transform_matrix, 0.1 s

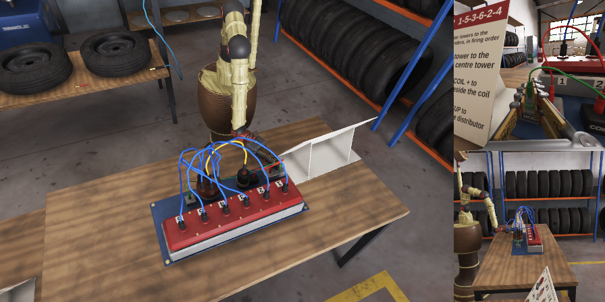R 658 -62 66, 96 26 -10, 26 -97 -2, 11. Base. Camera 1242 -657 1059, -58 31 -75, 46 89 1
matrix: 0.098 0.256 0.962 0.658 0.005 -0.966 0.257 -0.062 0.995 -0.021 -0.096 0.066; gripper: 0.011
base: 0.000 0.000 0.000

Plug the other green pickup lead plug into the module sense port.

matrix: 0.108 0.254 0.961 0.658 0.007 -0.967 0.255 -0.062 0.994 -0.021 -0.106 0.057; gripper: 0.000
